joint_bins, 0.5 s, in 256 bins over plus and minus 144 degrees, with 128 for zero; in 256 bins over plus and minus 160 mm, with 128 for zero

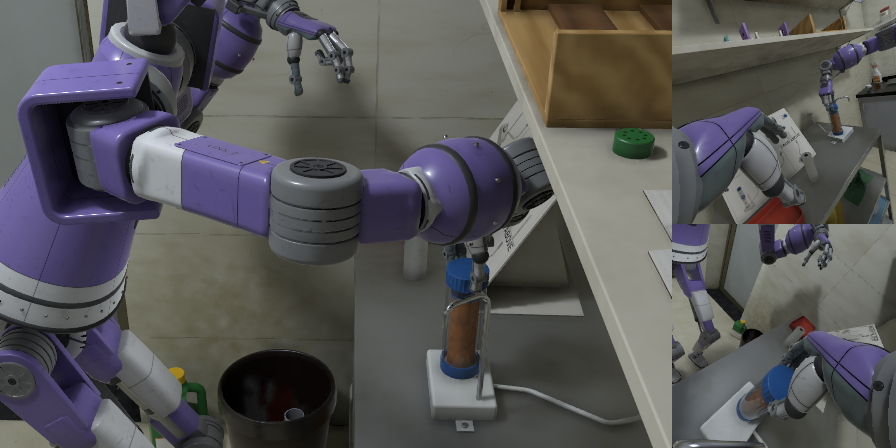R joints 119 44 -101 82 130 -70 -76, 506 -138 196, 0 0 -100, -25 97 0, 50, tips 15 13 124, 25 78 125, 6 80 126, -10 43 55. L joints 12 39 61 130 107 -95 -10, 304 321 295, 19 -46 -87, -80 44 -41, 81, tips 15 1 124, 24 -95 126, 6 -95 125, -10 -41 66. Torso joints 449. Base. Camera 314 -1234 890, 1 87 -49, 100 -1 0

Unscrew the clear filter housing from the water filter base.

126 111 129 108 123 98 86 93 128 128 128 128 128 128 128 128 128 128 128 128 128 128 128 128 128 128 128 216 128 128 128 128 128 128 128 128 128 128 128 128 129 128 128 128
